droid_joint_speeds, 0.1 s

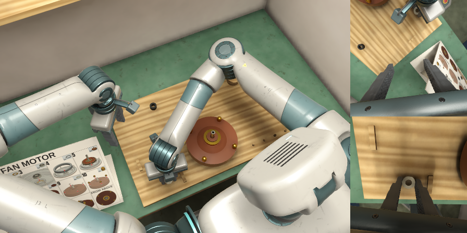R joints 85 -8 -108 115 -102 77 -47, 324 136 33, 0 0 -100, -13 -99 0, 31. L joints 129 46 -124 128 109 -72 -53, 467 235 257, 0 0 -100, -83 56 0, 72. Torso joints 761. Base. Camera 21 214 1128, 42 -16 -89, -41 -91 -3

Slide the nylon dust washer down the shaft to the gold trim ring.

[0.26, 0.42, 0.18, 0.40, 0.21, 0.06, -0.09, 0.78, 0.00, 0.00, 0.00, 0.00, 0.00, 0.00, 0.00, 0.44, 0.000, 0.000, 0.000, 0.00]
